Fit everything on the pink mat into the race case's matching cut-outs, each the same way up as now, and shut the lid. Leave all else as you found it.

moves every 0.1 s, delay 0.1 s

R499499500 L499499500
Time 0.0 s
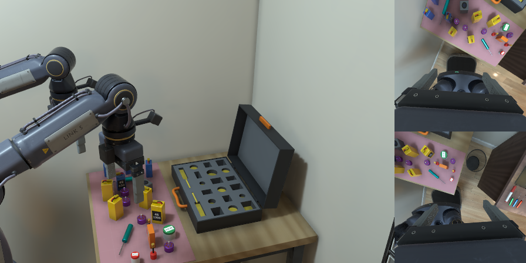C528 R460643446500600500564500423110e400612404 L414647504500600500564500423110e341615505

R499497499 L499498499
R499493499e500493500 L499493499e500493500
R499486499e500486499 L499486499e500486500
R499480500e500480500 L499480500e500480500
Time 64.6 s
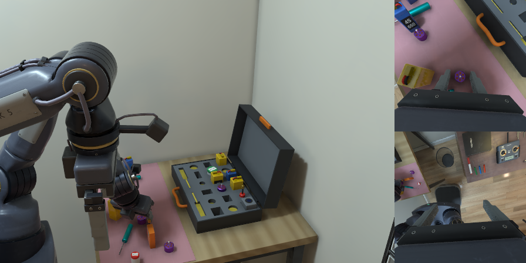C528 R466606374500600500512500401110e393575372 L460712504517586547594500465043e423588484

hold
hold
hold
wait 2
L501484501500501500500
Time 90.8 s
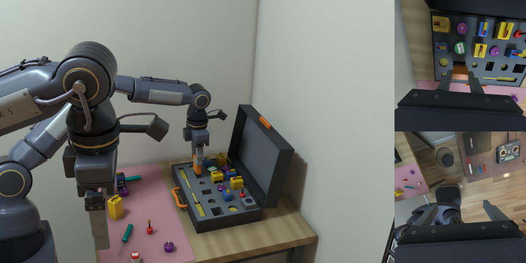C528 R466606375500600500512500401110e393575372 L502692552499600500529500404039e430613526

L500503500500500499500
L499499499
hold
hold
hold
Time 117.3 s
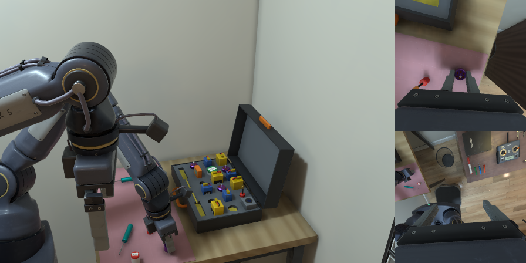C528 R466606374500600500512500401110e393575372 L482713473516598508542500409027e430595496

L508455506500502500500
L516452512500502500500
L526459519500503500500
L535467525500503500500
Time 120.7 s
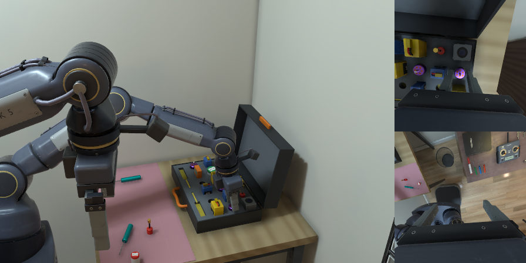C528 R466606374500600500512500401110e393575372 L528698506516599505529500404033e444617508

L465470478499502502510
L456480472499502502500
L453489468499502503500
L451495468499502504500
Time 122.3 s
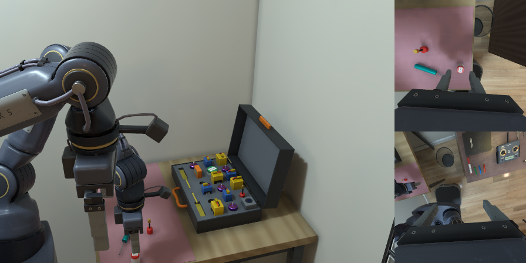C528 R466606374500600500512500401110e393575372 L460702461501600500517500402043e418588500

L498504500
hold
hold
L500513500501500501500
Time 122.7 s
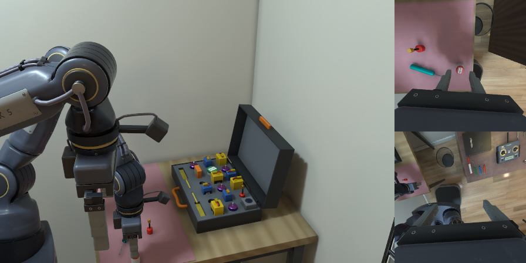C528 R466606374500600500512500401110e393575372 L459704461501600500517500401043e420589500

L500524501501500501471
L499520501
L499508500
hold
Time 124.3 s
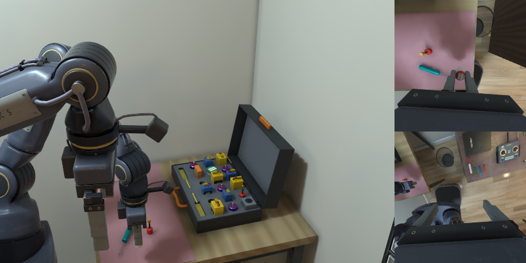C528 R466606374500600500512500401110e393575372 L465694466500600500519500402022e414587503

L539492540500497500500
L540498542500497500500
L540500541500497500500
L540500541500497499500
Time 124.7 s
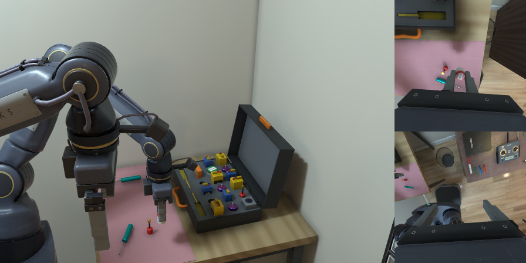C528 R466606374500600500512500401110e393575372 L479691481499600500522500403022e418591508

L540499541
L540499541500498499500
L539500540500497499500
L538502539
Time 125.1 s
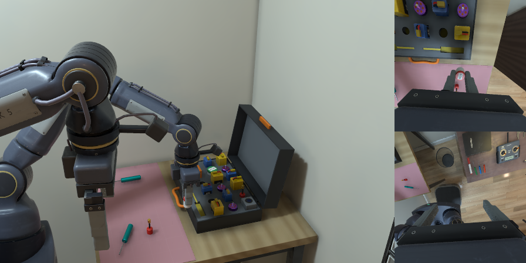C528 R466606374500600500512500401110e393575372 L499691501499600499526499404022e429602513

L535507537501498499500
L530514530
L517519517
L506521506
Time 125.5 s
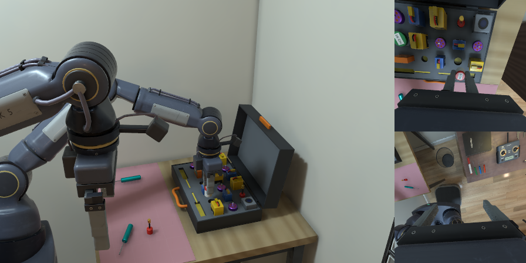C528 R466606374500600500512500401110e393575372 L511694514500600499528499404022e437611514

L499512500
L498504499
hold
hold
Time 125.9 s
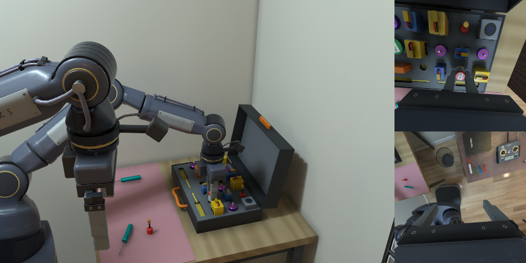C528 R466606374500600500512500401110e393575372 L513700515500600500528500404022e439614515

L500500499
L500502499500500501500
L499504499
L499506500
L499508500
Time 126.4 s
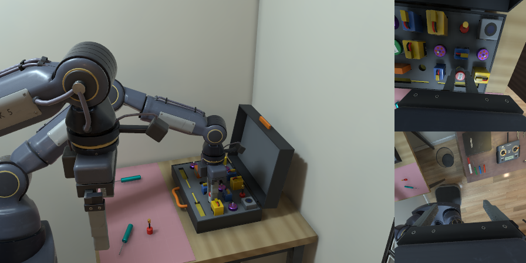C528 R466606374500600500512500401110e393575372 L513701515499600500528500404022e440615514

L499509500500500500510
L499506500
hold
L499500500
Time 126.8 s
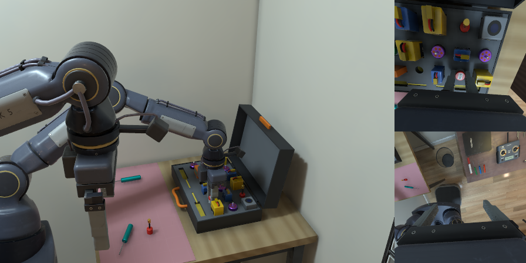C528 R466606374500600500512500401110e393575372 L513704515499600500528500404023e441617515

hold
hold
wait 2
L491486496500496500500
L481475491500491500500
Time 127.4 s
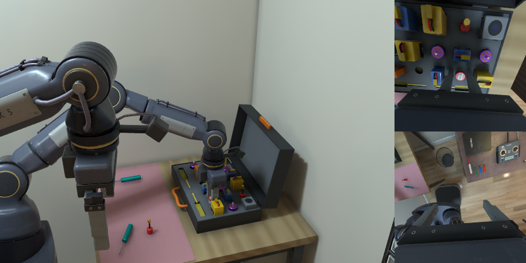C528 R467606374500600500512500401110e393575372 L512703515499600500530500405032e439615515

L465477484500485500500e473466500
L451489477500479500504e467464499
L444496474500474500500
L443498474500471500500
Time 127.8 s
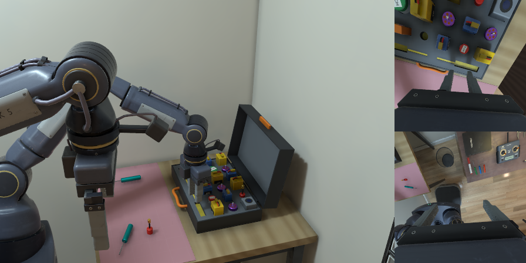C528 R466606374500600500512500401110e393575372 L497697508500600500552500415032e430604514

L444499474500469500500
L443500474499469500500
L443500475499469500500
L445501475500471501500
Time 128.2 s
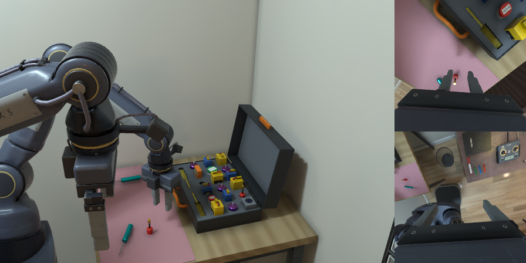C528 R466606374500600500512500401110e393575372 L473697497501600500584499446036e415590509

L448508476500473501500
L452517478500476500500
L468523486500483500500
L484523493499489500500
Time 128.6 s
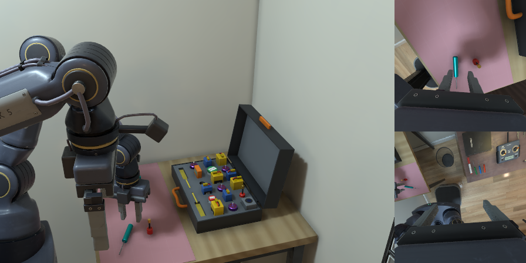C528 R466606374500600500512500401110e393575372 L452702487501600500598499480036e404584505

L495515498
hold
hold
hold
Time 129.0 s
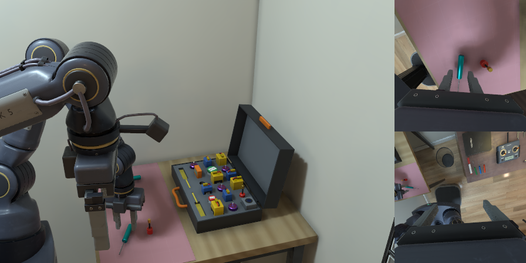C528 R466606374500600500512500401110e393575372 L450707486501600500599499487036e408585503

L499512500501499501500
L499523500501499501472
L500519500
L499508500e508505502
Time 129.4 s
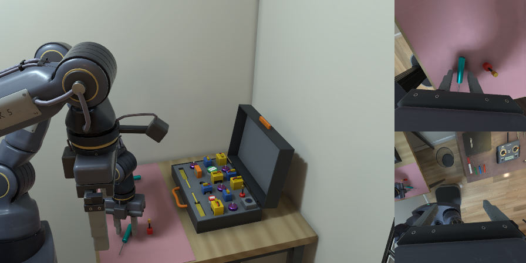C528 R467606374500600500512500401110e393575372 L450714486499600500599501488036e415587502

hold
hold
hold
hold
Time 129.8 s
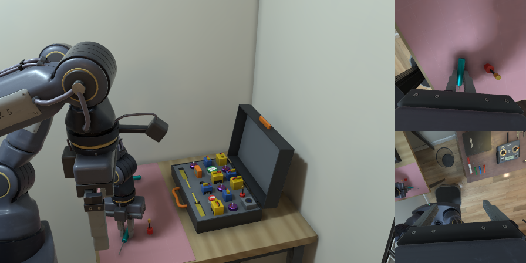C528 R466606374500600500512500401110e393575372 L450715487500600500599500488015e415588503

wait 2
L502484503500499500500
L505470509500497500500
L512467523500495500500
L521473537500493500500
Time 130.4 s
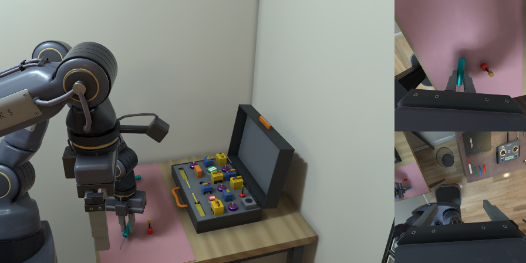C528 R466606374500600500512500401110e393575372 L451709488500600500599500490015e410585504

L527482545500492500500
L528490548500492500500
L528495549500491500500
L529498550500490500500
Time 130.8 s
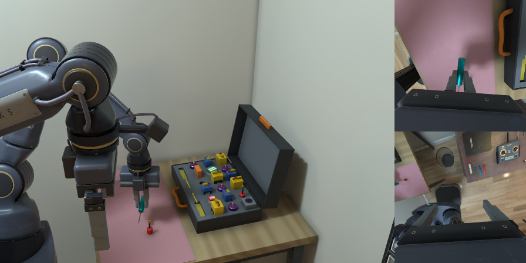C528 R466606374500600500512500401110e393575372 L462700506499600500600501500015e407586509

L529499550501490499500
L529500550501490499500
L529500549500491499500
L529500550500491499500
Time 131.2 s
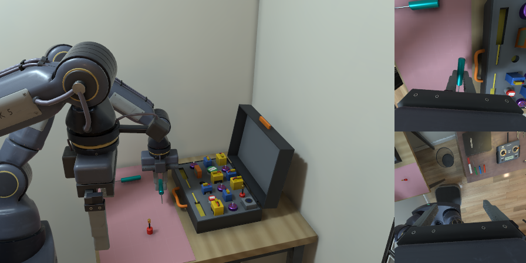C528 R466606374500600500512500401110e393575372 L476700529500600500599500517015e417595516

L528501548501492499500
L527502545501493500500
L519505533500496500500
L511507520500497499500e510518511
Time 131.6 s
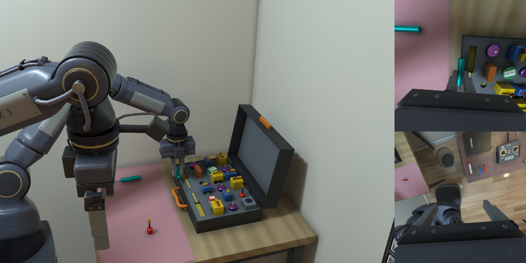C528 R466606375500600500512500401110e393575372 L486701547500600500596501526015e424603521

L505505509e504509507
hold
hold
hold
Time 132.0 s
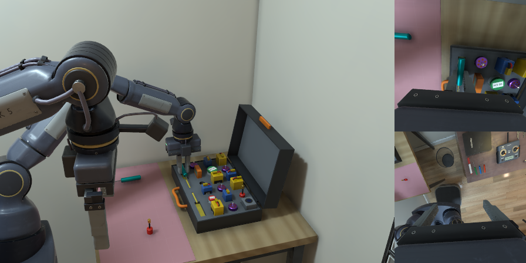C528 R466606375500600500512500401110e393575372 L490703553500600499596500529015e427608524

L499500499501500500500
L499502499
L500503499
L500503499500500500510
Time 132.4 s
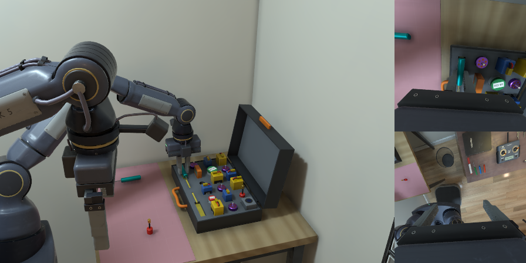C528 R466606374500600500512500401110e393575372 L490704553500600500596500529015e427608523

L499502499500500500506
L499501499
hold
hold
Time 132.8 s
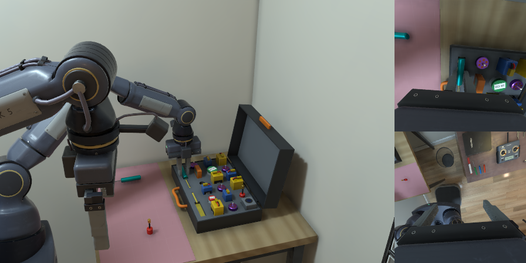C528 R466606375500600500512500401110e393575372 L490705553500600500596500529022e428608523

hold
hold
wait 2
L490492501500506500500
L480486502500513500500
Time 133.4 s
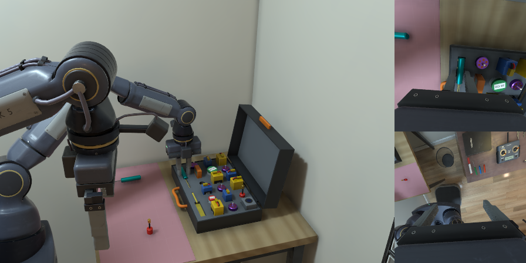C528 R466606375500600500512500401110e393575372 L490705553500600500596500529021e428608523

L470486503500521500500
L465494503500527500515
L465498503500530500500
L466499503500531500500
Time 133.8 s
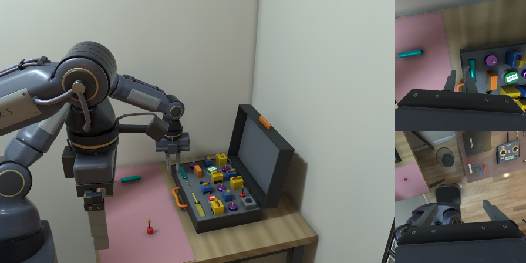C528 R466606374500600500512500401110e393575372 L479701554500600500600500501021e418602525

L468499502500531500500
L469499502500530500500
L469499502500531500500
L469499503500531500500
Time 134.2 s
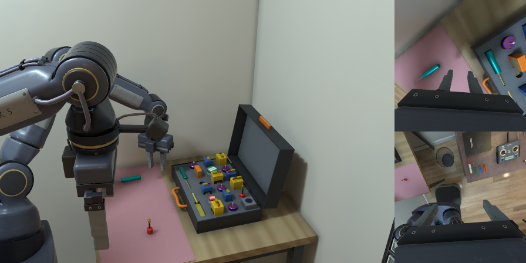C528 R466606375500600500512500401110e393575372 L464701555501600500588499452036e405596527

L469500503500530501500
L468501502500530501500
L466504502500530500500
L467509503500529500500
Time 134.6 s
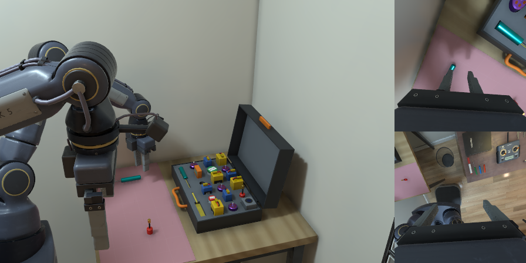C528 R466606375500600500512500401110e393575372 L452701557500600500562500422036e398593527

L476513502500523500500
L486515501500516500500
L493510500500508500500
hold
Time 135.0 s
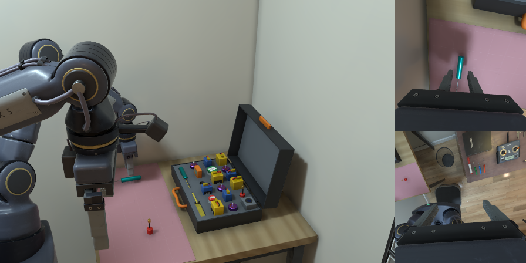C528 R466606375500600500512500401110e393575372 L442707558501600500532500405036e394593529

hold
hold
L500511499
L500522499501499501473
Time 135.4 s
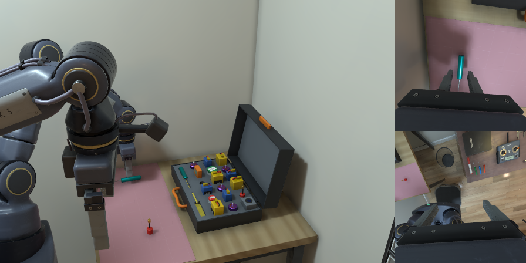C528 R466606374500600500512500401110e393575372 L441709558500600500530500405036e395594530

L499519499e507510510
L499508499e501506506
L498501500e499502502
hold
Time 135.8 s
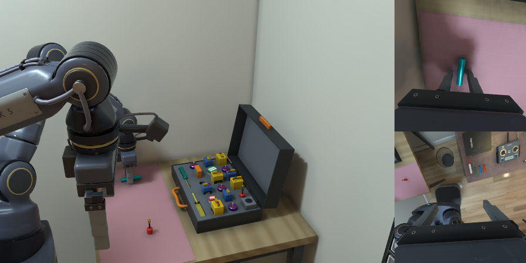C528 R466606375500600500512500401110e393575372 L441715558499600500531501405029e396597532

L500499499
hold
hold
hold
L502485497500504500500
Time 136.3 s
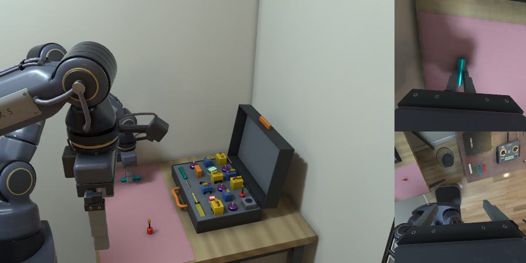C528 R466606375500600500512500401110e393575372 L442715558499600501531501405015e397597532

L507471493500509500500
L519467484500517499500
L530472474500523500500
L538480468500528500500
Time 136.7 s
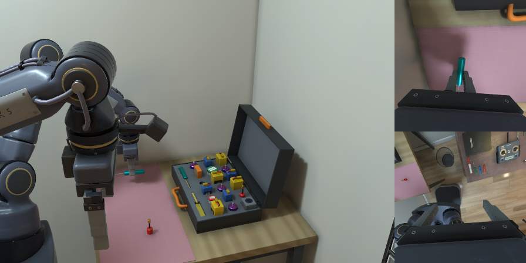C528 R466606375500600500512500401110e393575372 L447704553500600500514500401015e394593529

L540489466500530500500
L538495468499529500500
L536497469499529500500
L536498470500530499500
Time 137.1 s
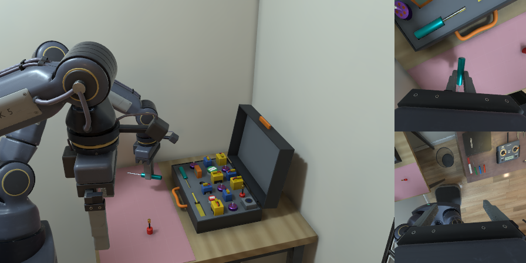C528 R466606375500600500512500401110e393575372 L464700540500600500471500404015e400595528

L536499470500530499500
L536499469500530500500
L537499468500530500500
L538500468500529499500
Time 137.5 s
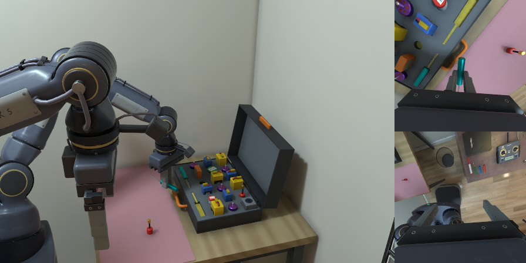C528 R466606374500600500512500401110e393575372 L482700525499600500429499430015e414602528

L540500466500529499500
L540501466500527499500
L539502467500524499500
L528505476500516499500
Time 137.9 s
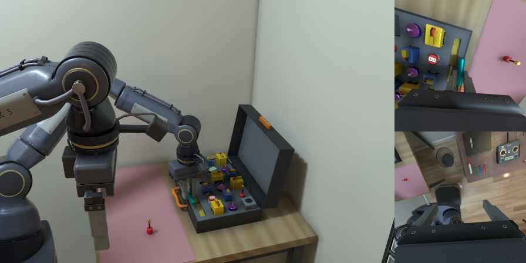C528 R466606374500600500512500401110e393575372 L497701513500600500409500459015e425608526

L517507485500509500500
L506505494500504500500
hold
L499499500
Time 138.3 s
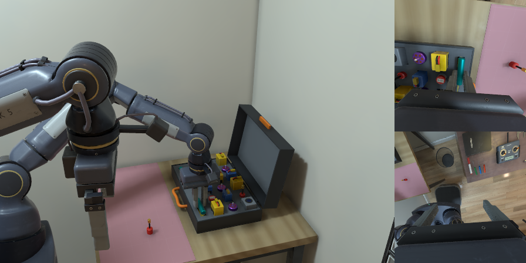C528 R466606374500600500512500401110e393575372 L503703507500600500404500472015e433613523

hold
hold
L499501501501499500500
L499502502
L499504502
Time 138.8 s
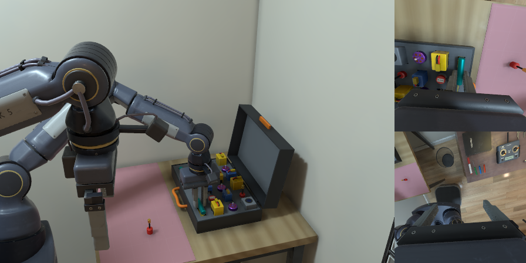C528 R466606374500600500512500401110e393575372 L503704508500600500404500471015e433614522

L499505501
hold
hold
hold
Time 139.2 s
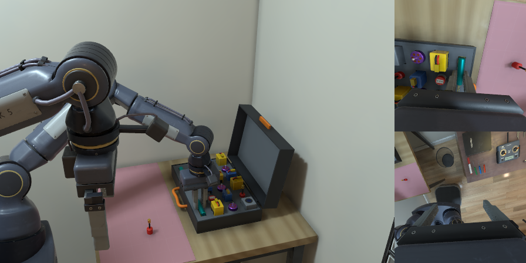C528 R466606374500600500512500401110e393575372 L503705508500600500404500471015e433614523

L499499500500500499510
L499499500500500499506e500503503
hold
hold
hold
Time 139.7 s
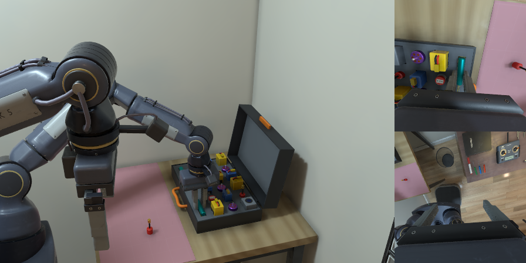C528 R466606374500600500512500401110e393575372 L503705508501600500404501471016e433615524

hold
hold
hold
L493488496500493500500
L486478493500485500500
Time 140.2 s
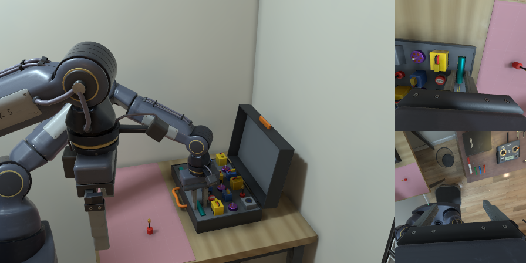C528 R466606374500600500512500401110e393575372 L503705508501600500404501471021e433615524

L478479490500476500500
L472489487500470501518
L471494486500467500500
L472496486500468500500
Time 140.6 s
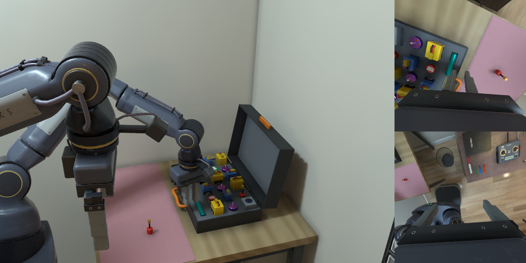C528 R466606374500600500512500401110e393575372 L495698504500600501419501442021e426606521

L472498487499467500500
L473499487499467500500
L472499487499467501500
L472500487500468501500
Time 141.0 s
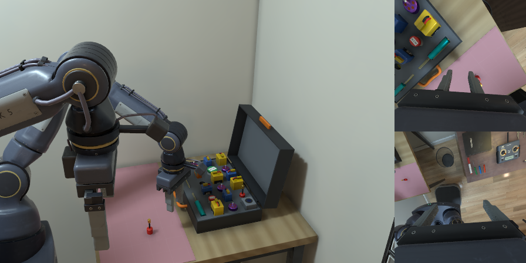C528 R466606374500600500512500401110e393575372 L482697498501600500460500408039e418596516

L470501486500467500500
L470501486500469500500
L474503488499475500500
L480504491499483500500
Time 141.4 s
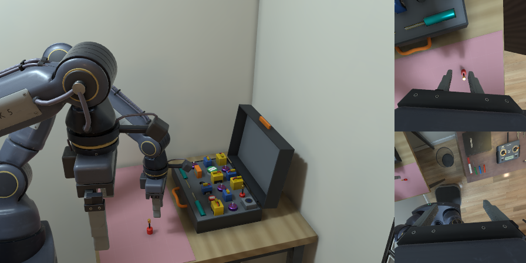C528 R466606374500600500512500401110e393575372 L472698493500600500500500400039e413591513

L489503495500491500500
hold
hold
hold
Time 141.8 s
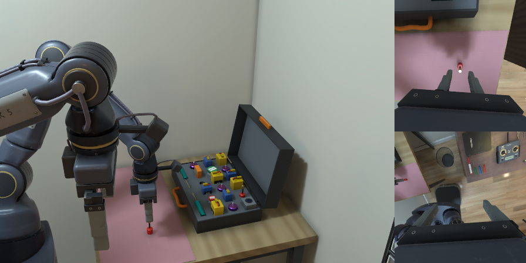C528 R466606374500600500512500401110e393575372 L467699490501600500517500401039e411589511

hold
L498513500e510507504
L498527500
L499531500500500501500
L499528500500500500471
